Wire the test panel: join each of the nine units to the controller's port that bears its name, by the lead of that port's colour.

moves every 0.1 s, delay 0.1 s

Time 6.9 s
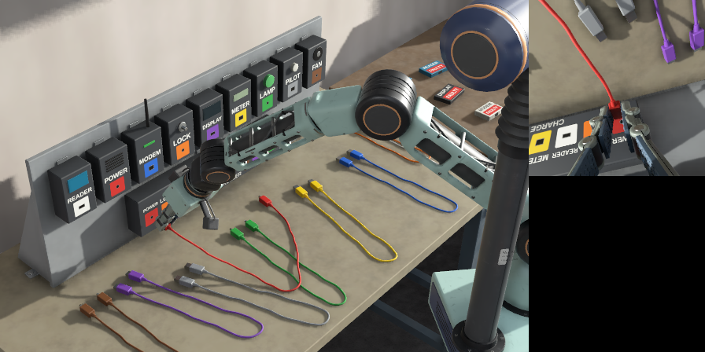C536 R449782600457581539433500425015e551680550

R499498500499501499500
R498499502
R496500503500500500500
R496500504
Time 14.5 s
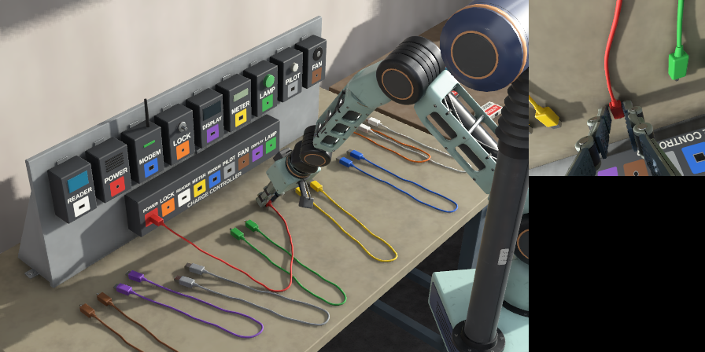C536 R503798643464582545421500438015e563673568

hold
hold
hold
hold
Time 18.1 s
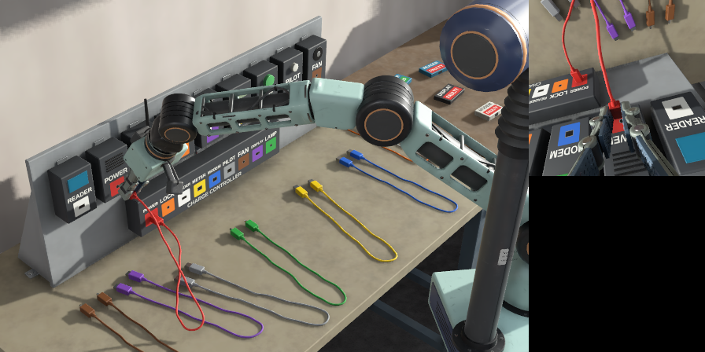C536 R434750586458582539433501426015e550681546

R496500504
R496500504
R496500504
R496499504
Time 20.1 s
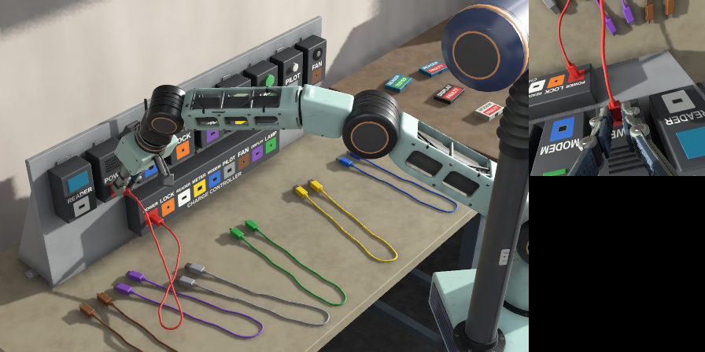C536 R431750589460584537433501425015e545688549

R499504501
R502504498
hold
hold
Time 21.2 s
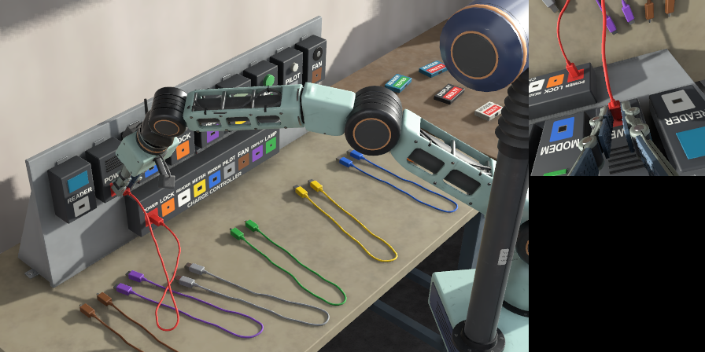C536 R431750588459583537434501425018e546686548

R500500500
hold
R502498499
R507493494499500499500
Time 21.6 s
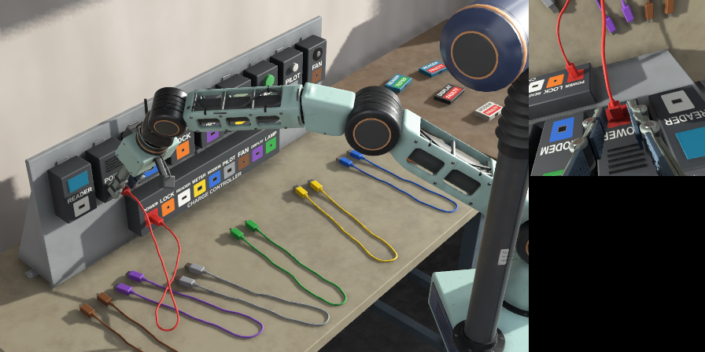C536 R431750588459583537434501425032e547686548

R512486488
R517480484
R521482486500501500500
R525494496
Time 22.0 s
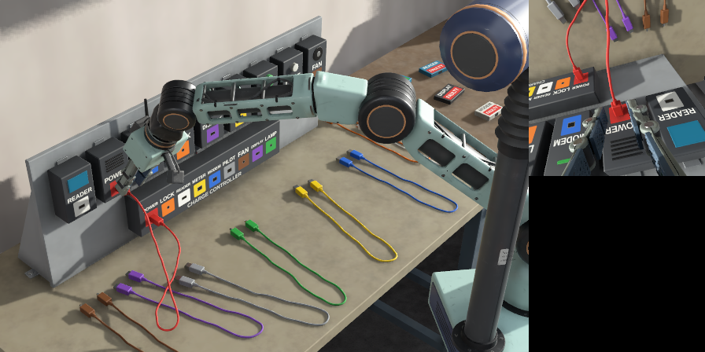C536 R440742582459583537433500426032e554675545

R529508506500502499500
R534520514
R537525517500502500500
R538526520
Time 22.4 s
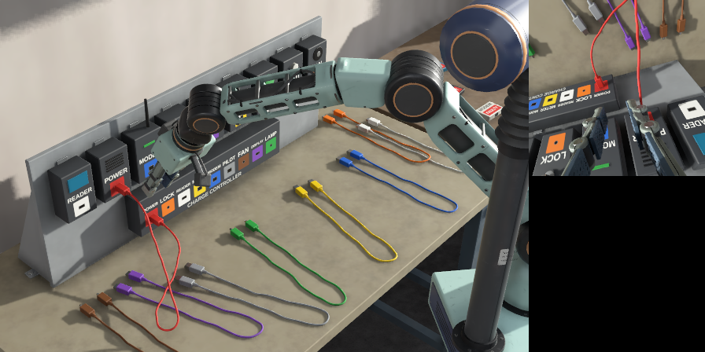C536 R453750588460583538431501427032e563666545

R539528520500502500500
R539528519500503500500
R539528519
R539527519500502500500
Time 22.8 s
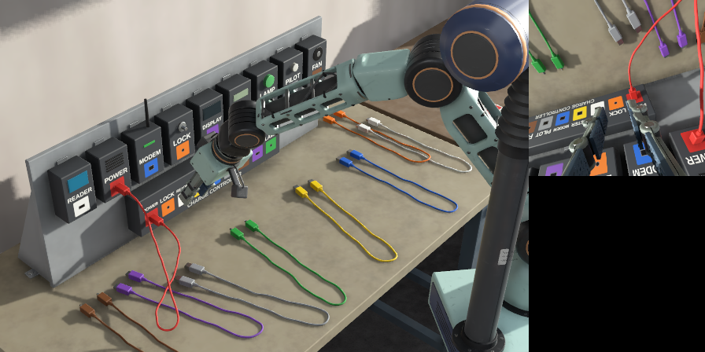C536 R469762597461583540429500429032e570660545

R540528520500503499500
R540527519500503499500
R539527519500502500500
R538527518500502500500
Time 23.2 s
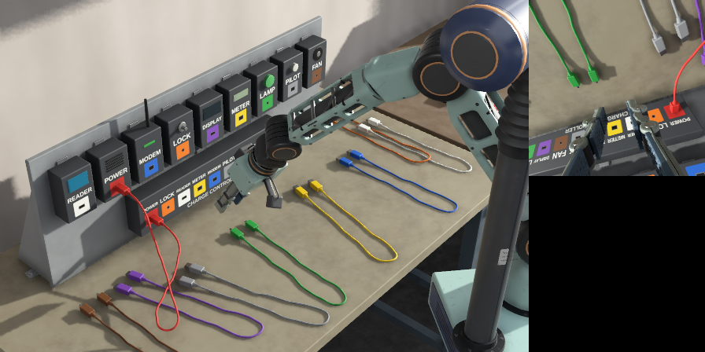C536 R489775607462583541427500432032e573658546

R536528519500502500500
R527527519500502500500
R514524519
R503519516
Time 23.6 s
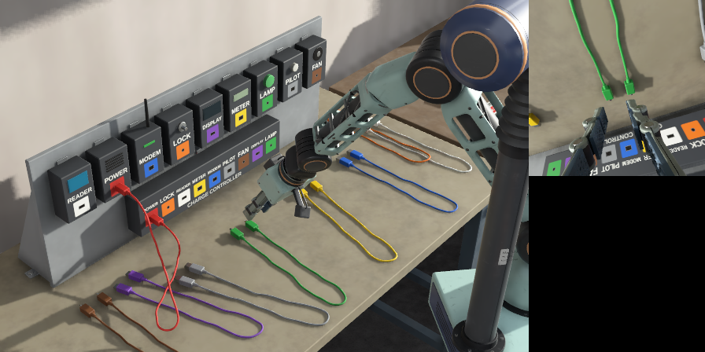C536 R498785614462583542425500434032e569661547

R497513511501501499500
R496506505
R498502501500501500500
hold
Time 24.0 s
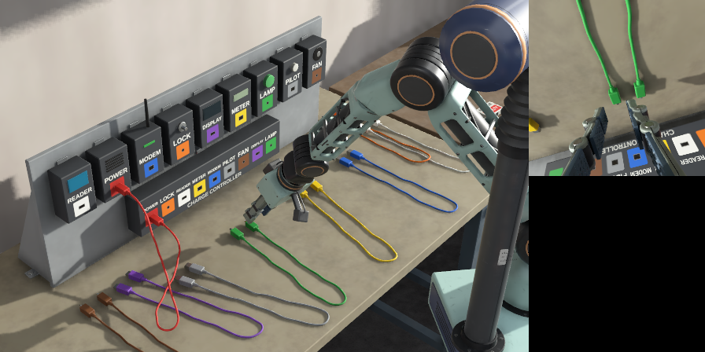C536 R497789617463583543424500435032e565664548

hold
R499506502500499500500
R498512505501498501500
R497516507501498501500
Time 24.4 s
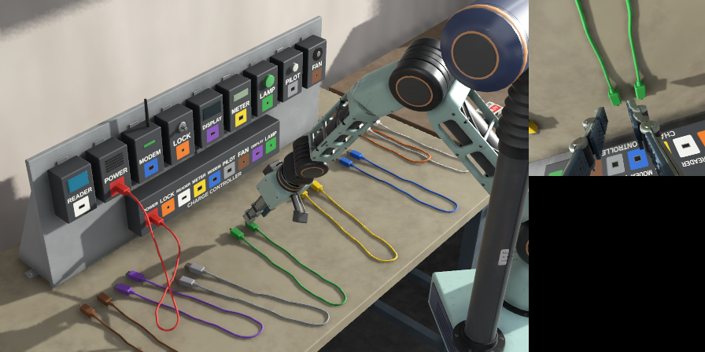C536 R497793618462582543426500433032e563666549

R496517505
R497515505500499500500
R498512503
R499506501
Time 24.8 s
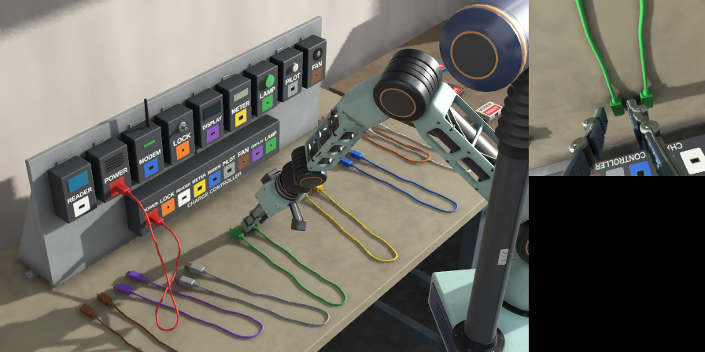C536 R496798620461582542426500432032e558671550

hold
hold
R501500500500500500468
hold
R500500500
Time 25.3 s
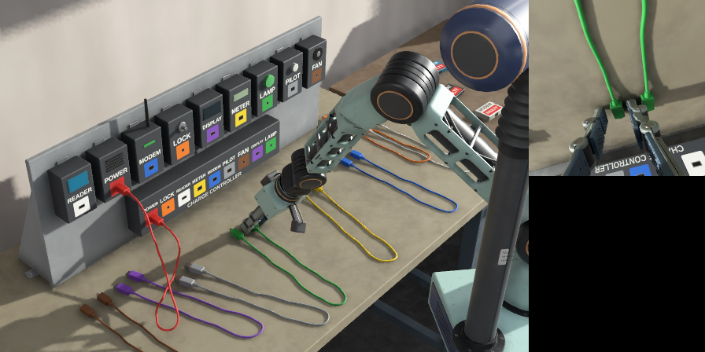C536 R496799620461582542426500432025e558671550

hold
hold
hold
hold
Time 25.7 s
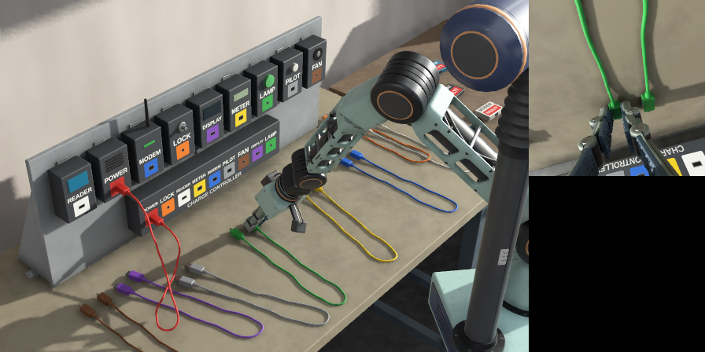C536 R496798620461582542426500432015e558671550

hold
R502491498
R505481498
R509471505
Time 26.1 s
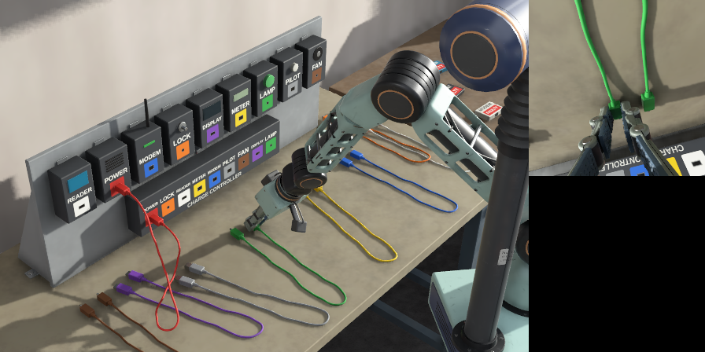C536 R496796620461582542426500432015e561668550

R513467516500499500500
R515467527500498500500
R516469535500498500500
R517472539500497500500
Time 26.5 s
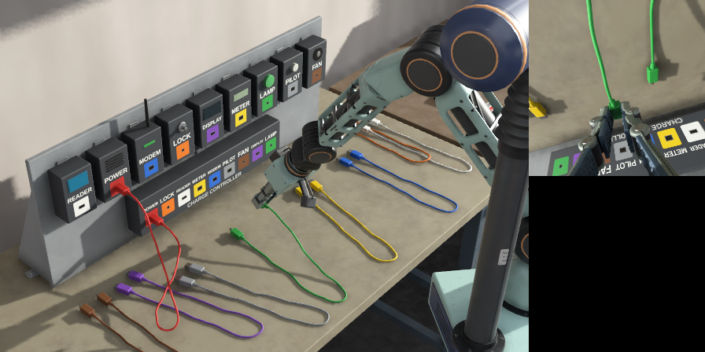C536 R502781630461582542428500431015e577660562

R519476542
R520486545500498501500
R520497546500497501500
R521507547500497500500
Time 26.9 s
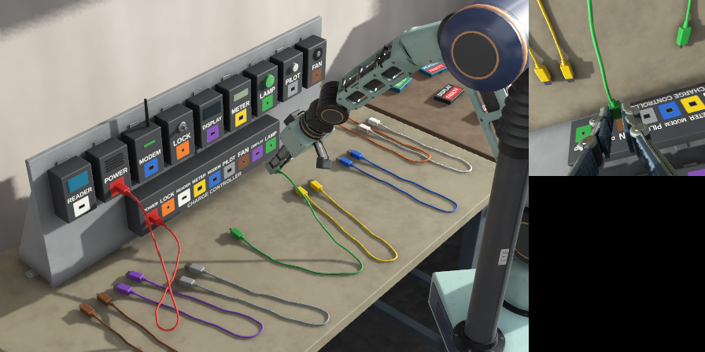C536 R510774649459582540431500428015e593660580

R519513544500498500500
R513515541500498501500
R506514535
R498510525
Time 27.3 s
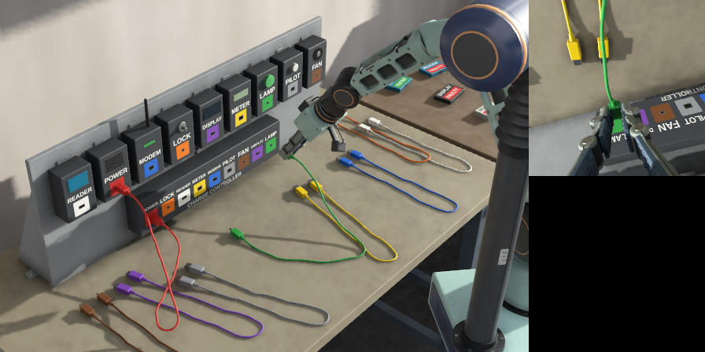C536 R515779665457582538433499426015e601670596

R492506515501500500500
R493502507
hold
R500500500
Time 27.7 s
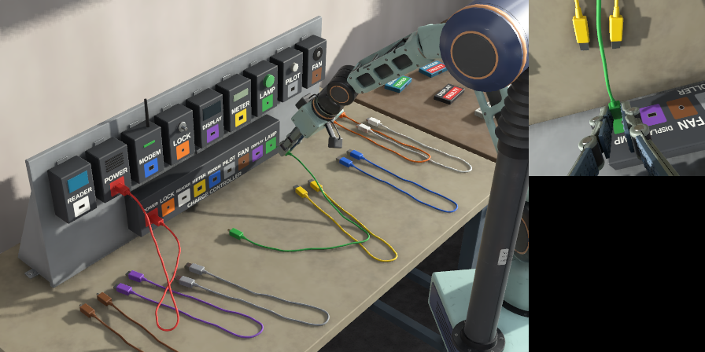C536 R513781671457582538433500426015e599673599

hold
hold
R499500499
R497500499
R496500501500500499500
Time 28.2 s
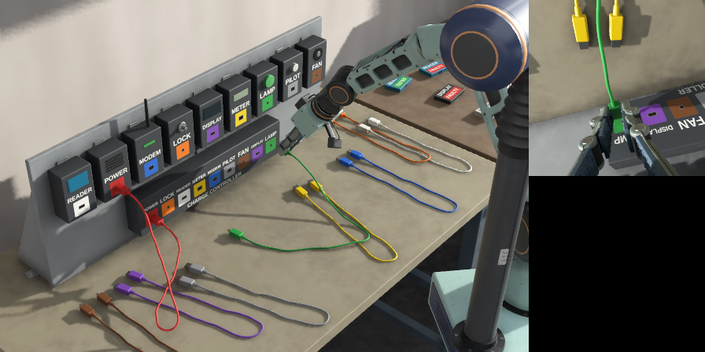C536 R513782671457582539433500426015e598673599

R496500503
R496500504
R496500504
R496500503
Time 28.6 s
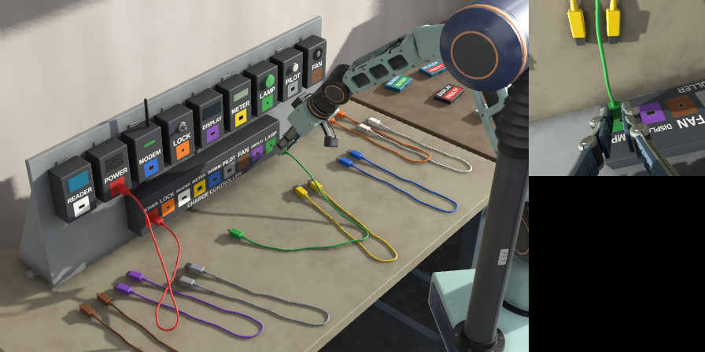C536 R511782672458582538433500426015e597675600

R496499504e503505506
R496499504e503506506
R495500506e500505504
R495500506e497504503
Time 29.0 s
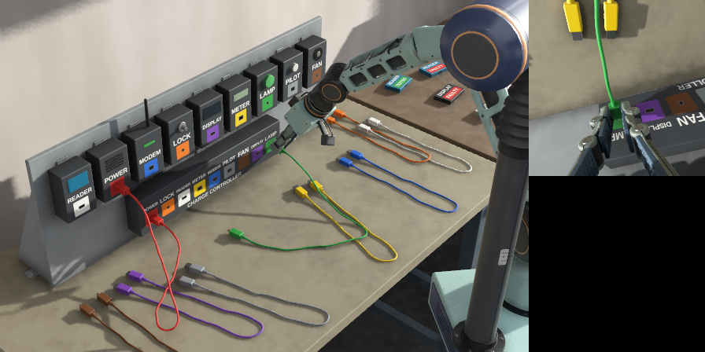C536 R509781673458582538433500425015e598677602

R493500507e497504503
R493500508e496505503
R491500510e496506502
R490500511e495506503
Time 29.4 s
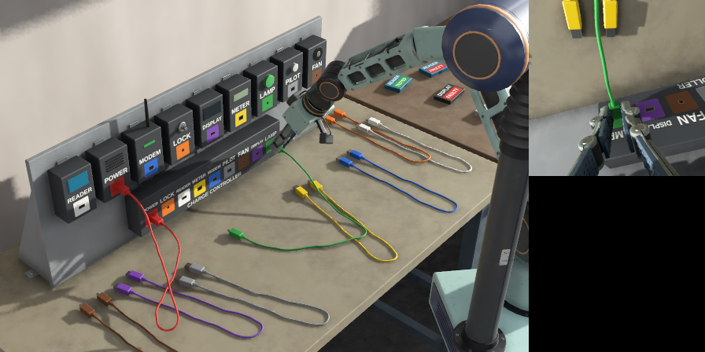C536 R509781673459583537433500426015e597678603

R491500510e495505502
R489500511e495506503
R487500513e494507503
R486500515e493508504
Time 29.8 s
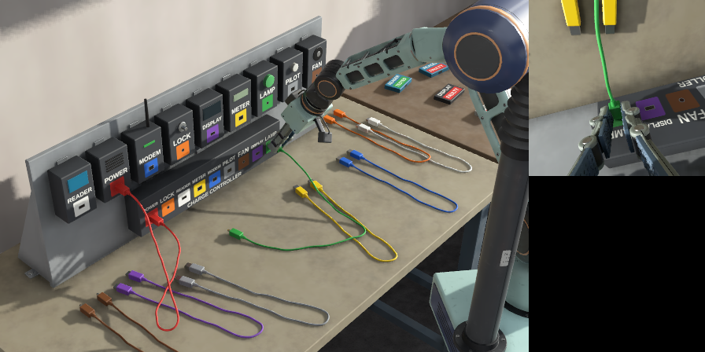C536 R508781674459584537433500426015e597679603

R498503502500500500500e501499500
hold
hold
hold
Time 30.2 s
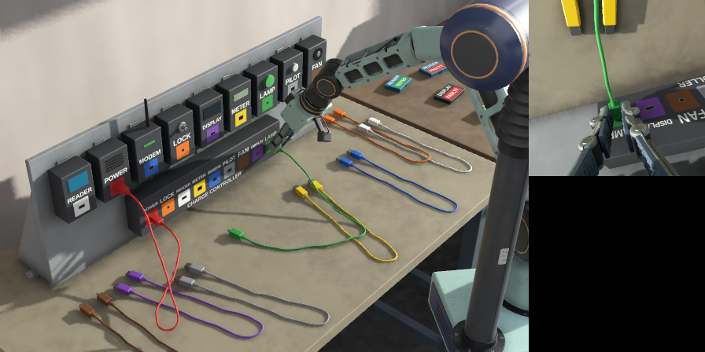C536 R508781674460584537433500426015e597678603

hold
hold
R500503501
R501503499
R502503499
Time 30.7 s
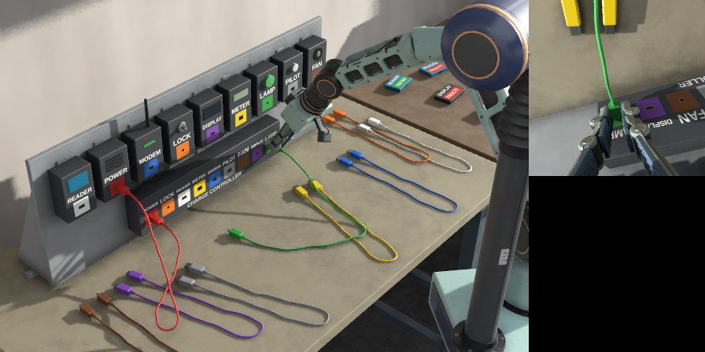C536 R508781674459583537433500426015e598678603

hold
hold
R500500500500500500500
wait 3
R500500500500500500517
hold
